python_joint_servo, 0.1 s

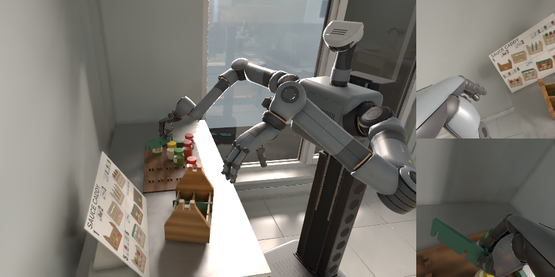R joints 57 93 -86 100 48 -55 116, 581 -541 162, 16 7 -98, 39 -92 0, 1, tips 17 38 123, 24 56 125, 6 54 125, -13 42 57. L joints 52 60 -26 123 58 -99 55, 568 188 398, 0 0 -100, -100 0 0, 96, tips 17 13 122, 29 -106 123, 6 -107 125, -18 -107 121. Torso joints 709. Camera 947 724 811, -39 -80 -45, -90 43 2
right.servo_j([0.997, 1.621, -1.494, 1.752, 0.833, -0.956, 2.020])
right.gripper.move(0.001)
right.move_thumb(0.017, 0.038, 0.123)
right.move_index(0.024, 0.056, 0.125)
right.move_middle(0.006, 0.054, 0.125)
right.move_ring(-0.013, 0.042, 0.057)
left.servo_j([0.901, 1.053, -0.457, 2.146, 1.005, -1.725, 0.968])
left.gripper.move(0.096)
left.move_thumb(0.017, 0.013, 0.122)
left.move_index(0.029, -0.106, 0.123)
left.move_middle(0.006, -0.107, 0.125)
left.move_ring(-0.018, -0.107, 0.121)
torso.move(0.709)

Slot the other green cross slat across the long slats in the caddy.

right.servo_j([1.087, 1.608, -1.586, 1.773, 0.815, -0.871, 1.939])
right.gripper.move(0.000)
right.move_thumb(0.019, 0.054, 0.118)
right.move_index(0.023, 0.048, 0.122)
right.move_middle(0.006, 0.047, 0.121)
right.move_ring(-0.013, 0.041, 0.058)
left.servo_j([0.908, 1.053, -0.454, 2.143, 1.010, -1.730, 0.967])
torso.move(0.706)
